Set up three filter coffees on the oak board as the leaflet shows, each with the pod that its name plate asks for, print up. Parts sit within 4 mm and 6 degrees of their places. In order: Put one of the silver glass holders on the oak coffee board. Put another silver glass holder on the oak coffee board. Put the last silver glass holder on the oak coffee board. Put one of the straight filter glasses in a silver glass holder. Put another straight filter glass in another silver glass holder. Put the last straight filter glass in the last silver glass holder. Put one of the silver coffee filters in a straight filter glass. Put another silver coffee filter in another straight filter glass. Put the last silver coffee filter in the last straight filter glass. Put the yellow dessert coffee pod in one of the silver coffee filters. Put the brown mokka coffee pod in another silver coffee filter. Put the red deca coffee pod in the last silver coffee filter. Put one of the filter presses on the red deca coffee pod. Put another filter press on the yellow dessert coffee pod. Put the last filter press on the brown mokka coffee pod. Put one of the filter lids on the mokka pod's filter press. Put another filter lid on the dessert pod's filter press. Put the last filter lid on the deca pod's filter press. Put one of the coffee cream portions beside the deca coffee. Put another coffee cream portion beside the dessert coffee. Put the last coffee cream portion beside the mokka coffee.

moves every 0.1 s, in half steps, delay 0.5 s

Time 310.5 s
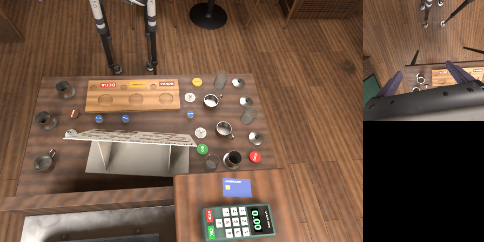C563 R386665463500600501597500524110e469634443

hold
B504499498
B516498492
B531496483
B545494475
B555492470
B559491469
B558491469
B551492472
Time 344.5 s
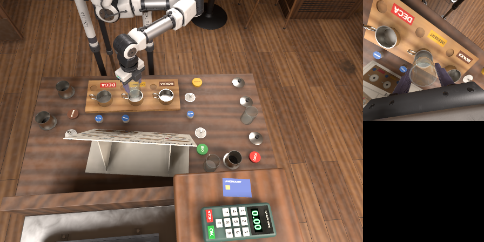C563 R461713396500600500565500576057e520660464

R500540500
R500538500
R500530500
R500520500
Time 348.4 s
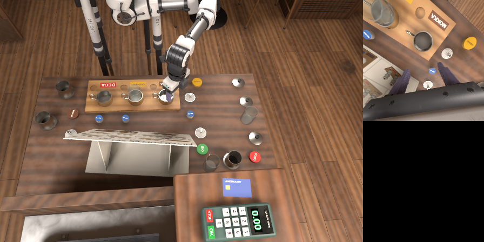C563 R510712388500600500560500580070e540661473

hold
hold
hold
hold
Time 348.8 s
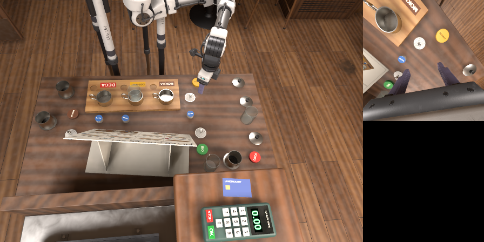C563 R540712400499600500545500589070e554661489

hold
hold
hold
R518500489500502500500
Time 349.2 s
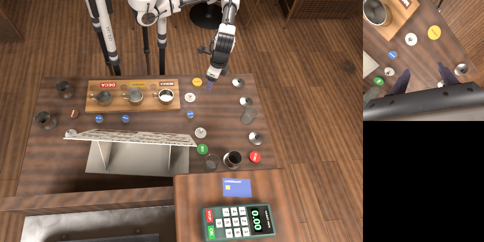C563 R545712404500600500542500591070e556661493

R541498477500504500500
R566498461500508500500
R583498451500510500500
R594498443500514500500e509500443
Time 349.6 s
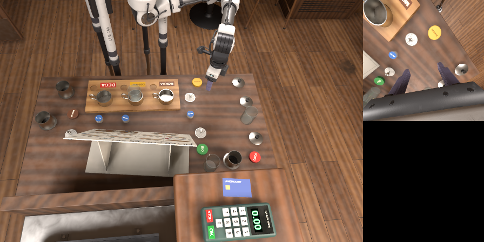C563 R545712404500600500542500591070e556661493

R601498440499516497510e508496433
R602498438499516497500e506500428
R601500440498516499500e505504422
R596506444498514499500e502510423
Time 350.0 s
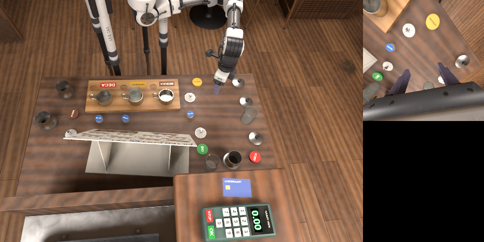C563 R555712398499600500546500589070e557662489

R584512449499512497500e497510432
R556522465499508497500e498512451
R531526481e498512478
R513520494
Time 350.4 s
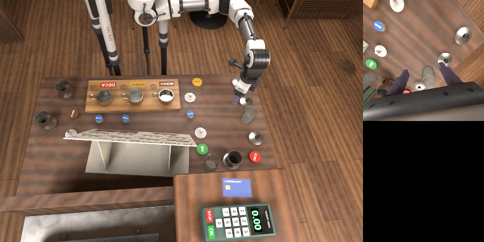C563 R576712386499600501555500584080e559663475

R504508498
hold
hold
hold
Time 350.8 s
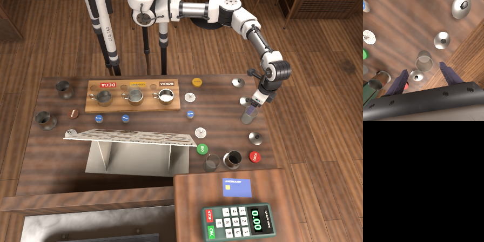C563 R591715377499600500561500579080e559665461

hold
hold
hold
R499500497
hold
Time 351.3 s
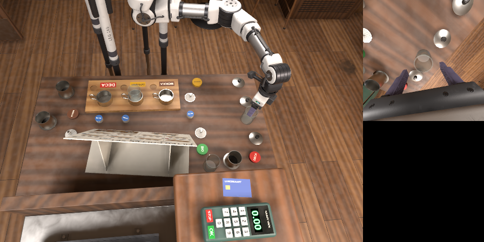C563 R592717376500600500561500579080e559666460

R500500500
hold
R500506500
R500516500
R500530500
R502542501
R502548501
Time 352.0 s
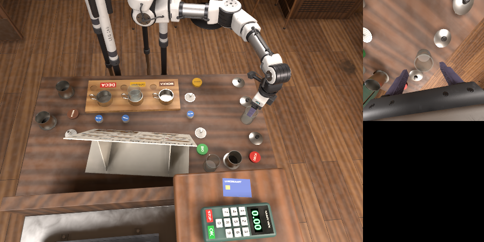C563 R592717376500600500561500579080e559666460

R502548501
R500540500500500500486e501514503
R500528500
R501514498
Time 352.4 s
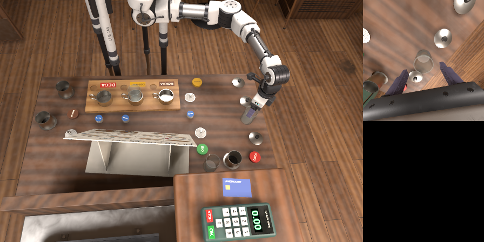C563 R592720376500600500561500579080e560668460

R500508500
R500502500
hold
R500498500500500500487
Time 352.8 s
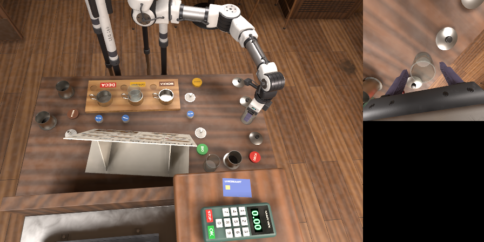C563 R592730376500600500561500579080e560673461

R500500500
hold
hold
R500500500500500500495
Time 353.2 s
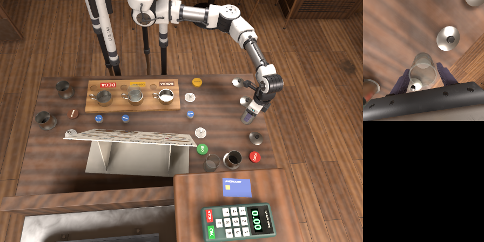C563 R592732376500600500561500579066e560674461

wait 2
R493482501
R481464505
R449456513
R417462520500502500500e501478542
R391468526e500476548
R378470529e499482546
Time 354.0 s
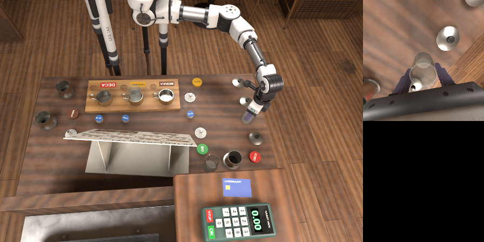C563 R592731376500600500561500579058e560673461

R370474530501502503500e498484540
R369476529501504503500e498484529
R368476531e496482519
R368476531502502501500e497480510
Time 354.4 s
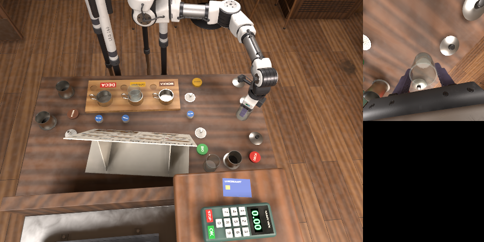C563 R582724378501600500561500579058e560670466

R368478531502502501500e497482501
R369476529e498478492
R369478529499502502500e496478482
R369480529499504502500e496476470
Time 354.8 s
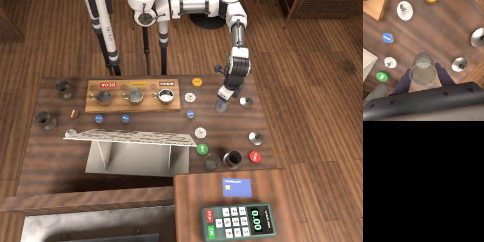C563 R553718385500600500563500578058e560665476

R371486528e494474458
R382492525
R416508519
R450520511
